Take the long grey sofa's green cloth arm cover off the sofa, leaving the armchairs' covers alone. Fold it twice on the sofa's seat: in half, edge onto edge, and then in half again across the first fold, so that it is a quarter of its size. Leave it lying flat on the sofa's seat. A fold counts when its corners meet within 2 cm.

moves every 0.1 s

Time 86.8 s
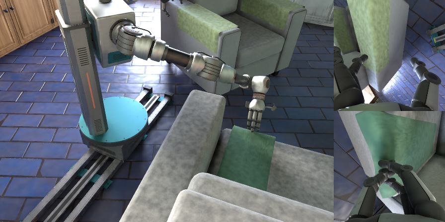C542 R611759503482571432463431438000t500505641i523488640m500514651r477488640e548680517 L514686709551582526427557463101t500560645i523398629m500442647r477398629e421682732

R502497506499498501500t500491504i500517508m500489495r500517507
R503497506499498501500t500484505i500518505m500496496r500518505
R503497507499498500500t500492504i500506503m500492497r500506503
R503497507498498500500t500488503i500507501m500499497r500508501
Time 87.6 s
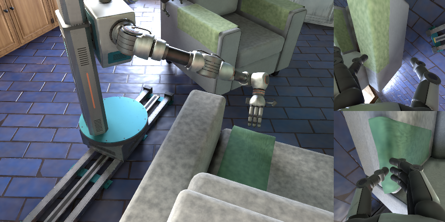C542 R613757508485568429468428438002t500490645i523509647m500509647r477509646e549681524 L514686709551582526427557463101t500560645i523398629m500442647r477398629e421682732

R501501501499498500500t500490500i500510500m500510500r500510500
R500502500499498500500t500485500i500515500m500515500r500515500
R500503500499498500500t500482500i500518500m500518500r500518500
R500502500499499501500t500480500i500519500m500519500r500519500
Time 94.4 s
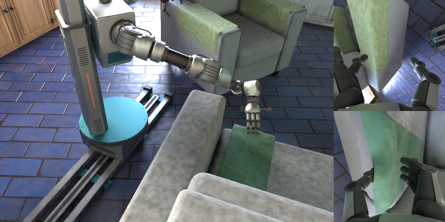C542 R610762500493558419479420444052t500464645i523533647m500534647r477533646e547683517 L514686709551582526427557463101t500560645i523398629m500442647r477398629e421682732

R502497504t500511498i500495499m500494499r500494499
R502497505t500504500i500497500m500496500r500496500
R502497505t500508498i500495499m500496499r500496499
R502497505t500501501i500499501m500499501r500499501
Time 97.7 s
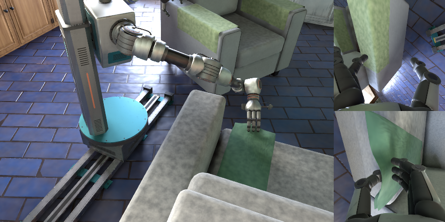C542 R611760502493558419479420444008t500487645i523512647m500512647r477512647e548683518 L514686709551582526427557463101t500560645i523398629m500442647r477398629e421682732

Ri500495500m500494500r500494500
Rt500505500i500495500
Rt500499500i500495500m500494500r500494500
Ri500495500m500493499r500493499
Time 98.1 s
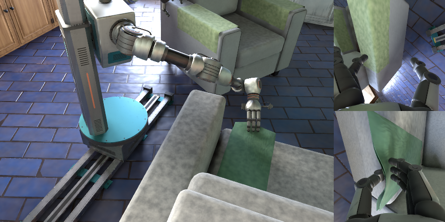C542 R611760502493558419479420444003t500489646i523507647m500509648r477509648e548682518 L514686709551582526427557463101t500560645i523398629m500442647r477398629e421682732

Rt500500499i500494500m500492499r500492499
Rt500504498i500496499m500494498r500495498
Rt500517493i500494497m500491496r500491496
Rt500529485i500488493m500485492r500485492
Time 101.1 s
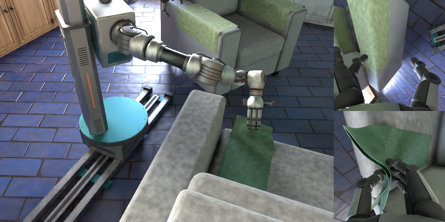C542 R606745492495579439469441426002t500488646i523501645m500508648r477502646e544665488 L514686709551582526427557463101t500560645i523398629m500442647r477398629e421682732

R489469475517504495500t500512495
R488470473517504495500i500498499m500491496r500496498
R487473469516503495500t500513494
R486475466515502494500t500514494i500498499m500490496r500495498
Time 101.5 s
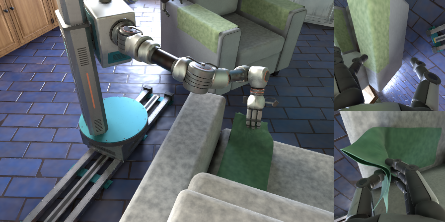C542 R601732480500592460461464415002t500488646i523499644m500508648r477502646e530657466 L514686709551582526427557463101t500560645i523398629m500442647r477398629e421682732

R484477463515501494500t500515493
R482480460514500495500m500489496r500495498
R481485458513499496500t500516492i500498499r500494497
R482490457512499496500m500488495
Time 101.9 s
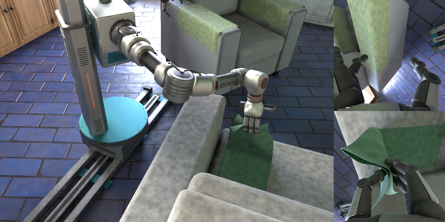C542 R593725463508598480459485410002t500489645i523498644m500508648r477502646e510653449 L514686709551582526427557463101t500560645i523398629m500442647r477398629e421682732

R481496456511499496500
R481501456510499496500
R481508457510499496500e465502485 Le500501500
R482513458510498496500
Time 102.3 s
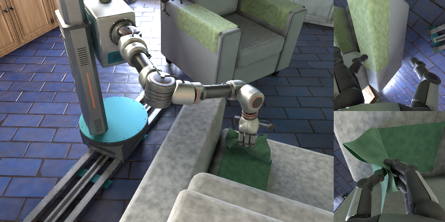C542 R585726444515599496461502408002t500489645i523497643m500508648r477501645e494652440 L514686709551582526427557463101t500560645i523398629m500442647r477398629e421682731

R482518459510498496500
R482521460509499496500
R485522465508499496500t500517492
R487521470507499497500t500520490i500498499m500486494r500493497
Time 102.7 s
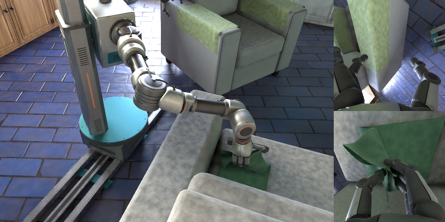C542 R578735428520598509463516408002t500489645i523497643m500508648r477501645e485653438 L514686709551582526427557463101t500560645i523398629m500442647r477398629e421682731

R491516478505499498500t500523487i500496498m500484493r500491496
R494511486503500498500t500520490i500498499m500486494r500492497
R497506493501500499500t500516492i500501501m500488495r500495498
hold
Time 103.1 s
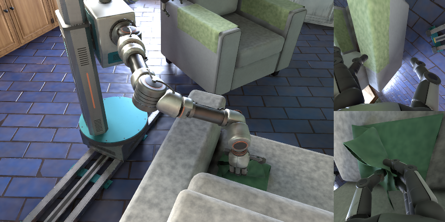C542 R576739423522597513464521409002t500489645i523496643m500508648r477501646e485654437 L514686709551582526427557463101t500560645i523398629m500442647r477398629e421682731

hold
hold
hold
hold
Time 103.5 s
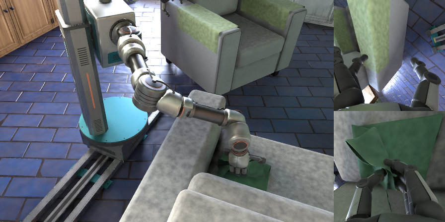C542 R576739423522597513464521409002t500489645i523497643m500508648r477501646e485654437 L514686709551582526427557463101t500560645i523398629m500442647r477398629e421682731

hold
hold
hold
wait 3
R498502496
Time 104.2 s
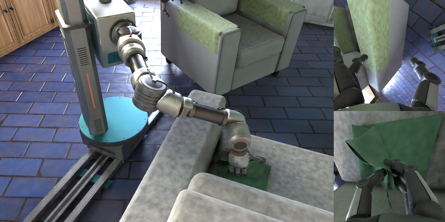C542 R576739423522597513464521409002t500489645i523497643m500508648r477501646e485654437 L514686709551582526427557463101t500560645i523398629m500442647r477398629e421682731

R497504491501499500500
R495508485502499499500
R494511481502499499500
R492513477502499499500
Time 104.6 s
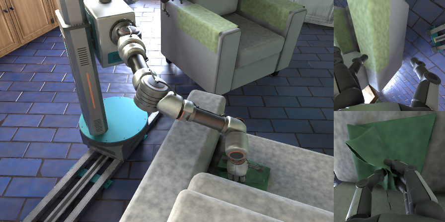C542 R574743416523596516466523409002t500489645i523497644m500508648r477501646e487654438 L514686709551582526427557463101t500560645i523398629m500442647r477398629e421682731

R491515475502499499500
R492517477
R493517482501500500500
R495515487
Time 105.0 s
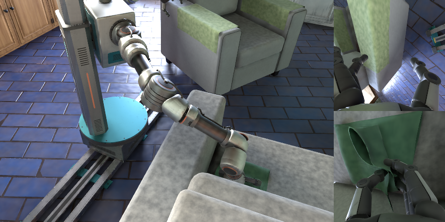C542 R570751407523595519467526409002t500489645i523497644m500508648r477501646e493656440 L514686709551582526427557463101t500560645i523398629m500442647r477398629e421682731

R497512490500500500500
R498509494
R499506497
hold
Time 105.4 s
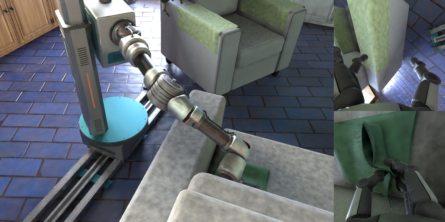C542 R569754405524595519467526409002t500489645i523497644m500508648r477501646e499657443 L514686709551582526427557463101t500560645i523398629m500442647r477398629e421682731

hold
hold
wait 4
R500500499
R501500498e506498503
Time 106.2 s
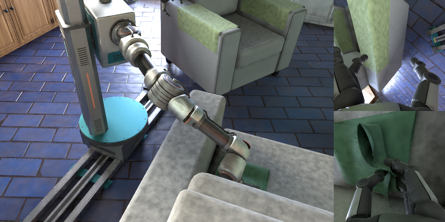C542 R569754404523595518467526409002t500489645i523497644m500508648r477501646e499657443 L514686709551582526427557463101t500560645i523398629m500442647r477398629e421682731

R502499498e509499503
R503499498e509499504
R503499498t500512494i500503500m500491496r500498498e509500504
R503499498t500506498i500508502m500496498r500503500
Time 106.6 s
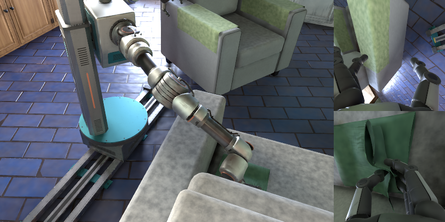C542 R570754403523595518467526409002t500489645i523498644m500509648r477502645e503656445 L514686709551582526427557463101t500560645i523398629m500442647r477398629e421682731

R502499498t500496499i500516503m500505499r500512501
R501500499t500489500i500519503m500511499r500518501
Rt500488500m500512499r500517501
Rt500491500m500508500r500510501
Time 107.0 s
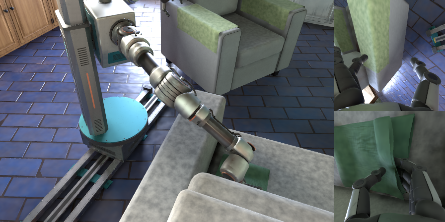C542 R571754403523595518467526409016t500483645i523515647m500516647r477516646e505656446 L514686709551582526427557463101t500560645i523398629m500442647r477398629e421682731

Rt500497500i500504500m500503500r500503500
Rt500498500i500503500m500501500r500501500
Rt500496500i500505500m500504500r500503500
hold
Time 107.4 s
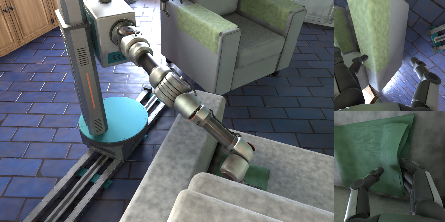C542 R571754403523595518467526409026t500477645i523521647m500521647r477521647e505656446 L514686709551582526427557463101t500560645i523398629m500442647r477398629e421682731

Rm500503500
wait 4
R500499499
R499498498499500500500
R498495495
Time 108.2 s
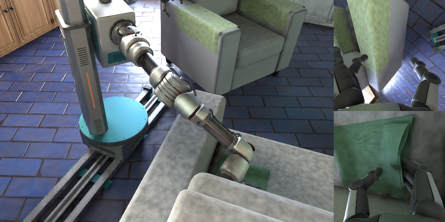C542 R571754403523596518467525409030t500475645i523523647m500523647r477523647e504656445 L514686709551582526427557463101t500560645i523398629m500442647r477398629e421682731

R497491493498500501500
R496485492496501502500
R497479492495501502500t500498500i500503500m500502500r500503500
R499471495494501502500
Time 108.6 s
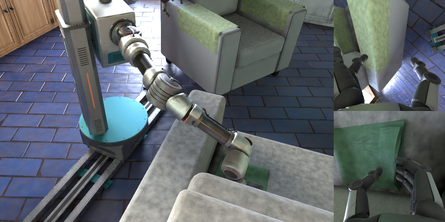C542 R569748400522597514465521408030t500475645i523523647m500523647r477523647e496655442 L514686709551582526427557463101t500560645i523398629m500442647r477398629e421682731

R501466500493501503500t500498500m500502500
R505460506493501503500t500493500i500506500m500507500r500506500
R509458512494501503500t500498500i500502500m500502500r500502500
R513459517495501503500t500493500i500506500m500507500r500506500
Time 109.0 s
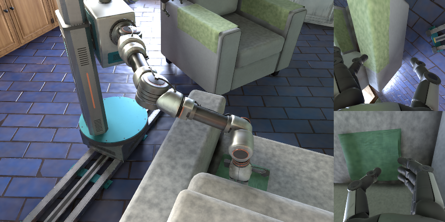C542 R571732400518598504463510407038t500471645i523527647m500527647r477527647e487651438 L514686709551582526427557463101t500560645i523398629m500442647r477398629e421682731

R515462520496500504500t500498500i500501500m500501500r500501500
R515467520496500504500t500493500i500507500m500507500r500507500
R513472518497500503500t500498500i500502500m500501500r500502500
R509480513498500502500t500493500i500507500m500507500r500507500
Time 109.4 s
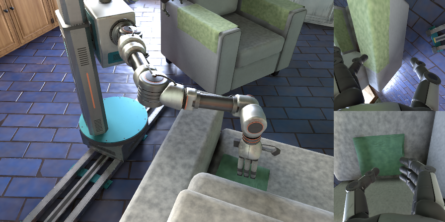C542 R577715409512599496462501407049t500466645i523532647m500532647r477532647e488649438 L514686709551582526427557463101t500560645i523398629m500442647r477398629e421682731

R506487509t500489500i500510500m500510500r500510500
R503494504500500501500t500484500i500515500m500516500r500515500
Rt500481500i500518500m500518500r500518500
Rt500480500i500519500m500519500r500519500
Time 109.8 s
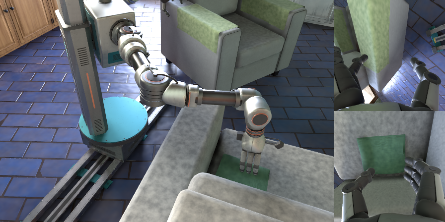C542 R579711411511599495462500407075t500453645i523546647m500546647r477546647e490649439 L514686709551582526427557463101t500560645i523398629m500442647r477398629e421682731

Rt500480499i500519499m500519499r500519499
Rt500480499i500518499m500518499r500515499
Rt500483500i500516499m500513500r500512500
Rt500490500r500509500
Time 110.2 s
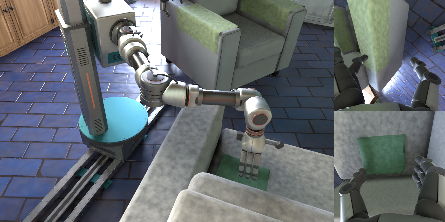C542 R579711411511599496462500407120t500431645i523569647m500568647r477566647e490649439 L514686709551582526427557463101t500560645i523398629m500442647r477398629e421682731

Rm500506500r500508500
Rt500497499
hold
hold
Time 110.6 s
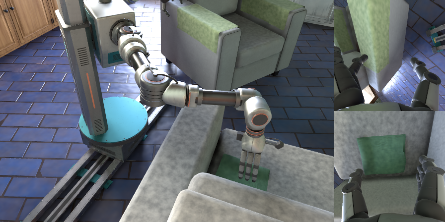C542 R579711411511599496462500407126t500426645i523574646m500574646r477574647e490649439 L514686709551582526427557463101t500560645i523398629m500442647r477398629e421682731

hold
hold
hold
hold
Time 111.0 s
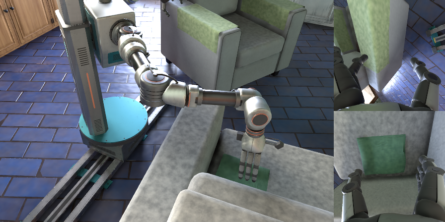C542 R579711411511599496462500407126t500424644i523574646m500574646r477574647e490649439 L514686709551582526427557463101t500560645i523398629m500442647r477398629e421682731

hold
hold
hold
hold
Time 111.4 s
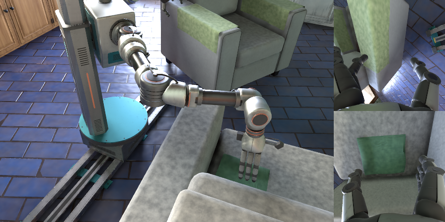C542 R579711411511599496462500407126t500424644i523574646m500574646r477574647e490649439 L514686709551582526427557463101t500560645i523398629m500442647r477398629e421682731

done
